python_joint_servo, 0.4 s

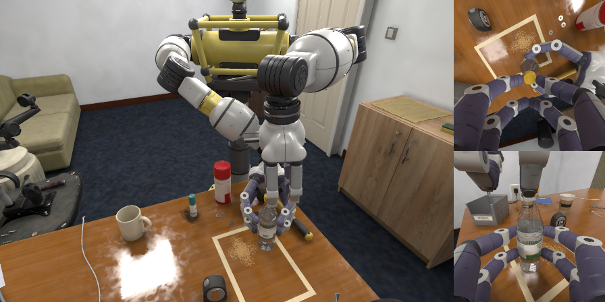R joints 91 -14 -125 72 -158 75 30, 922 190 88, 96 1 -27, 1 -100 0, 49, tips 30 -36 234, 29 38 234, -29 38 234, -29 -36 234. L joints 103 11 -105 46 -76 93 -142, 929 219 222, 0 8 -100, -100 -9 0, 24, tips 29 25 234, 29 -25 233, -29 -10 233, -29 9 233. Torso joints 562. Camera 1514 160 721, -84 -14 -53, -15 99 -1
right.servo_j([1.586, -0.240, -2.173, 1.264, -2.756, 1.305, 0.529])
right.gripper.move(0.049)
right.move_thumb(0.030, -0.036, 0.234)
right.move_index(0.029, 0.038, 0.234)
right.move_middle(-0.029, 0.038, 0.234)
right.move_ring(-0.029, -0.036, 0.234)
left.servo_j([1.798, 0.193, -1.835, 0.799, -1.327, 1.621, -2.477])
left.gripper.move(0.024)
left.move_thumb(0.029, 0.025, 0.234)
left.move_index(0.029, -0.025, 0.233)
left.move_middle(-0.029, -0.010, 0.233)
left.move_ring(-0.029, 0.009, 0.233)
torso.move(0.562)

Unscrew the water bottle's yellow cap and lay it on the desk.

right.servo_j([1.585, -0.241, -2.174, 1.263, -2.755, 1.305, 0.528])
right.gripper.move(0.034)
right.move_thumb(0.029, -0.023, 0.230)
right.move_index(0.029, 0.017, 0.227)
right.move_middle(-0.029, 0.017, 0.228)
right.move_ring(-0.029, -0.017, 0.228)
left.servo_j([1.808, 0.186, -1.861, 0.794, -1.268, 1.640, -1.920])
left.gripper.move(0.009)
left.move_thumb(0.029, 0.004, 0.225)
left.move_index(0.029, 0.005, 0.220)
left.move_middle(-0.029, 0.019, 0.218)
left.move_ring(-0.029, -0.019, 0.218)
torso.move(0.561)
